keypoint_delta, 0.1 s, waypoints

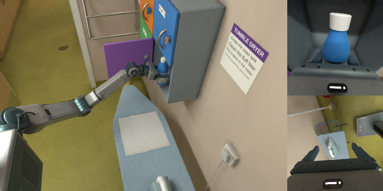R 2 767 -50, 20 95 24, -97 22 -6, 110. L 140 805 934, 94 26 23, 24 0 -97, 65. Camera 2043, 1 74 68, 100 -1 0

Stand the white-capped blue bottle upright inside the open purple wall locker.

R497499499501500501501501501 L565510515498500505502500494
